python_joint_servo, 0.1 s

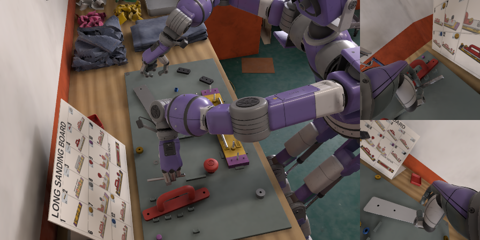R joints 125 60 -94 108 64 -66 54, 572 -237 161, 0 0 -100, 100 1 0, 8, tips 17 31 106, 18 64 108, 6 44 74, -10 40 66. L joints 119 11 -113 64 74 -101 140, 598 148 43, 0 7 -100, -5 -100 -7, 0, tips 18 -35 106, 19 -54 109, 7 -45 63, -10 -43 55. Torso joints 397. Base. Camera 632 785 915, -9 -71 -70, -98 19 -7
right.servo_j([2.176, 1.044, -1.641, 1.885, 1.119, -1.155, 0.941])
right.gripper.move(0.008)
right.move_thumb(0.017, 0.031, 0.106)
right.move_index(0.018, 0.064, 0.108)
right.move_middle(0.006, 0.044, 0.074)
right.move_ring(-0.010, 0.040, 0.066)
left.servo_j([2.071, 0.188, -1.968, 1.111, 1.288, -1.765, 2.450])
left.gripper.move(0.000)
left.move_thumb(0.018, -0.035, 0.106)
left.move_index(0.019, -0.054, 0.109)
left.move_middle(0.007, -0.045, 0.063)
left.move_ring(-0.010, -0.043, 0.055)
torso.move(0.397)
base.move(0.000, 0.000, 0.000)

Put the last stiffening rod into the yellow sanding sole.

right.servo_j([2.176, 1.044, -1.641, 1.886, 1.119, -1.155, 0.942])
right.move_index(0.018, 0.064, 0.107)
right.move_ring(-0.010, 0.041, 0.065)
left.servo_j([2.105, 0.227, -1.957, 1.324, 1.266, -1.777, 2.501])
left.move_thumb(0.018, -0.039, 0.104)
left.move_index(0.020, -0.050, 0.106)
left.move_ring(-0.010, -0.042, 0.056)
